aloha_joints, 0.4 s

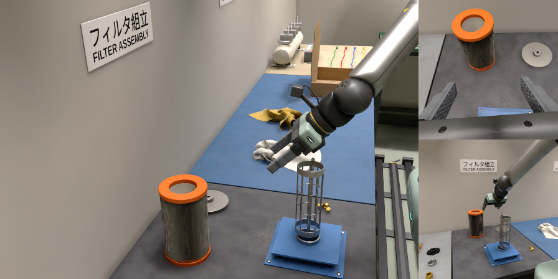R joints -36 6 6 126 -76 26 -79, 474 270 1075, 72 10 -69, 12 -99 -1, 92. Torso joints 522. Camera 309 1178 1545, 31 -86 -42, -95 -32 -4
[-0.634, 0.112, 0.109, 2.204, -1.329, 0.450, -1.375, 0.84, 0.522]

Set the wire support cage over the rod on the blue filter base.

[-0.680, -0.100, 0.162, 2.421, -1.210, 0.571, -1.318, 0.84, 0.522]
